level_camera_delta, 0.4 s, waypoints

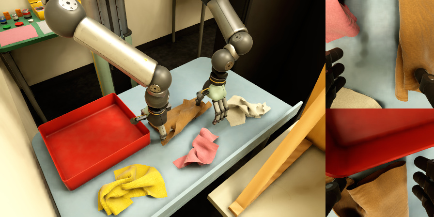R -39 679 585, -6 95 29, -47 -29 84, 95, tips 0 -57 145, 23 55 147, 0 55 147, -23 55 147. L 176 658 646, -9 99 -5, -60 -2 80, 100, tips 0 59 145, 23 -58 146, 0 -58 147, -23 -58 147. Base. Camera 714, -1 70 71, 100 2 0

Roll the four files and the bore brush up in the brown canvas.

R497503501501500501502t500499500i500500500m500500500r500500500 L494501508503500502501t500500500i500500500m500500500r500499499 B500500500
